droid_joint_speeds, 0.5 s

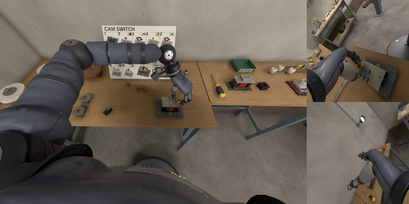R joints -33 59 94 141 70 -68 116, 358 -444 1327, 90 43 -4, 43 -90 0, 96, tips 15 -12 123, 21 106 124, 4 106 125, -13 107 122, -28 104 102. L joints 88 24 -95 94 116 -59 -52, 451 -29 951, 0 1 -100, 38 92 1, 26, tips 15 -26 124, 24 -67 125, 7 -68 125, -10 -42 59, -22 -40 54. Torso joints 692. Head 14 56. Camera 119 17 1391, 54 13 -83, 24 -97 0

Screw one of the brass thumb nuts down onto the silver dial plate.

[0.00, -0.01, 0.00, 0.01, 0.00, 0.00, 0.00, 0.00, 0.000, 0.000, 0.000, 0.000, 0.000, 0.000, 0.000, 0.000, 0.000, 0.000, 0.000, 0.000, 0.000, 0.000, 0.000, 0.38, 0.11, -0.46, 0.58, -1.17, 0.64, 2.31, 0.71, 0.000, 0.000, 0.002, 0.000, 0.000, 0.000, 0.000, 0.000, 0.000, 0.000, 0.004, 0.005, -0.001, 0.000, 0.006, 0.002, 0.00, 0.00]
